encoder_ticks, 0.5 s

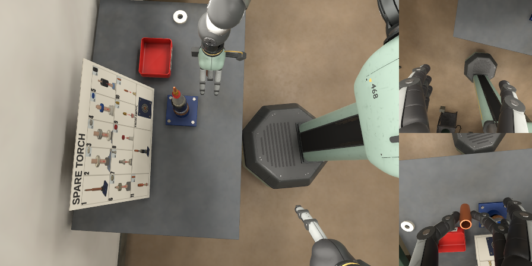R joints 120 40 -127 112 -66 15 76, 494 -232 156, -1 -1 -100, 14 99 -1, 17, tips 0 -19 144, 23 77 145, 0 16 146, -23 77 145. L joints 161 57 -125 138 -83 43 -108, 339 276 345, 0 0 -100, 0 -100 0, 126, tips 0 76 145, 23 -74 147, 0 -74 147, -23 -74 147. Torso joints 688. Base. Camera 556 78 880, -1 -14 -99, -100 9 0
3416,2500,598,3328,1295,2218,2916,17,0,-19,144,23,77,145,0,16,146,-23,77,145,3877,2692,625,3621,1100,2541,825,126,0,76,145,23,-74,147,0,-74,147,-23,-74,147,688,0,0,2048

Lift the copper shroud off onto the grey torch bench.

3246,2598,627,3365,1307,2042,2869,2,0,-7,140,23,77,145,0,-3,138,-23,77,145,3878,2692,625,3620,1099,2541,823,126,0,76,145,23,-74,147,0,-74,147,-23,-74,147,688,0,0,2048
